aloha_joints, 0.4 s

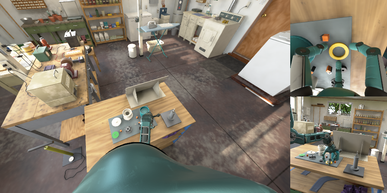R joints 19 2 92 -7 -55 -169, 438 -135 873, 0 0 -100, -88 47 0, 67, tips 0 -42 152, 36 21 152, -36 21 152. Torso joints 824. Base. Camera 102 -19 1713, 61 -16 -78, -26 -97 0
[0.334, 0.041, 1.605, -0.116, -0.956, -2.956, 0.45, 0.000, -0.042, 0.152, 0.036, 0.021, 0.152, -0.036, 0.021, 0.152, 0.824, 0.000, 0.000, 0.000]

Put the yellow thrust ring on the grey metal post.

[0.335, 0.041, 1.602, -0.114, -0.952, -2.957, 0.37, 0.000, -0.034, 0.152, 0.031, 0.018, 0.152, -0.031, 0.018, 0.152, 0.824, 0.000, 0.000, 0.000]
